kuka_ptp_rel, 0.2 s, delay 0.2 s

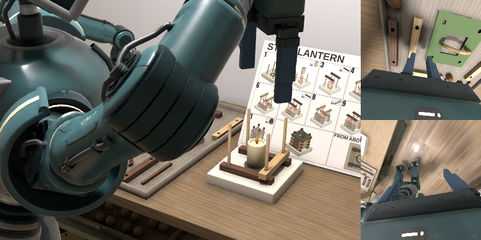R joints 158 55 -114 102 -45 115 -131, 312 -279 507, 0 0 -100, 0 -100 0, 110. L joints 77 101 -102 89 93 -66 25, 271 616 69, -1 0 -100, 61 -79 -1, 29. Torso joints 441. Base. Camera 17 -953 799, 23 87 -44, 96 -26 -1

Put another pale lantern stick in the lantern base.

R: PTP_REL {A1 0.03, A2 -0.04, A3 0.03, A4 0.01, A5 0.05, A6 0.00, A7 0.06}
L: PTP_REL {A1 -0.22, A2 -0.10, A3 -0.36, A4 -0.70, A5 0.49, A6 0.52, A7 -0.76}
